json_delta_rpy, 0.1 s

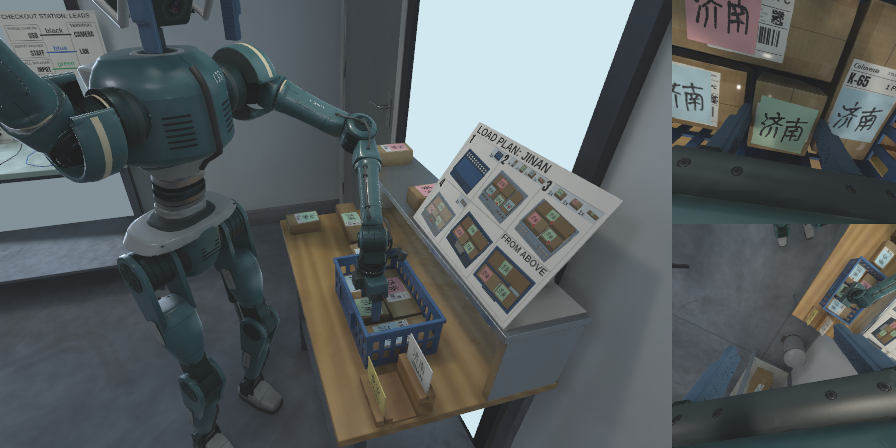R 371 -190 722, 0 0 -100, 0 100 0, 110. L 478 121 74, 1 2 -100, 71 -70 -1, 71. Base. Camera 764 -528 775, -43 72 -54, 86 51 0

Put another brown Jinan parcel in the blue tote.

{"left": {"position": {"x": -0.8, "y": -0.3, "z": -1.9}, "grip": 0.53}}
